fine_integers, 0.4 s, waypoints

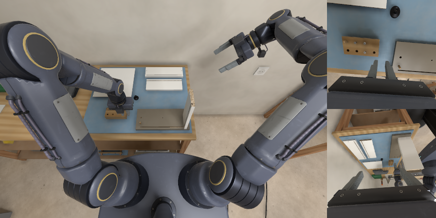R 544 -251 313, -1 71 -70, -100 -1 0, 108. L 393 203 89, 0 0 -100, 0 -100 0, 21. Base. Head 0 60. Camera 40 -1 746, 50 0 -87, 0 -100 0
54370,-25143,31290,-17640,17512,7362,10789,39273,20336,8935,-31400,-58,57,2100,0,0,0,24,10448

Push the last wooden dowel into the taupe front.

54361,-25113,31264,-17641,17512,7363,10789,44035,31707,9469,-31367,-57,67,2100,-7,2,3,31,10445
